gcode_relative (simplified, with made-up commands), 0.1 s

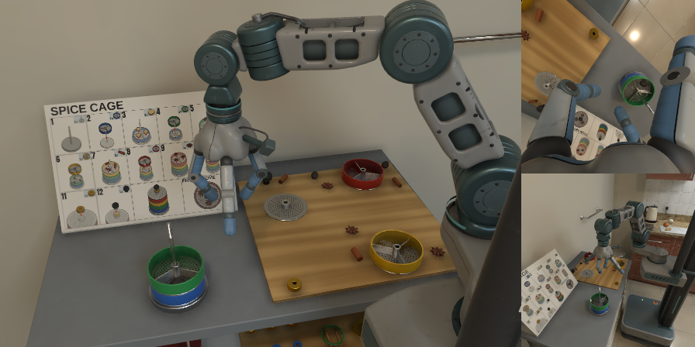R 397 371 217, 0 0 -100, 13 99 0, 40, tips 0 -29 158, 124 0 138, 0 29 158, -124 0 138. Base. Camera -318 449 744, 81 -16 -56, -20 -98 -1

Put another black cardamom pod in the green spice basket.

G91 G1 X12.2 Y-20.1 Z-3.4 A-0.4 B0.0 C-1.2 S39.2
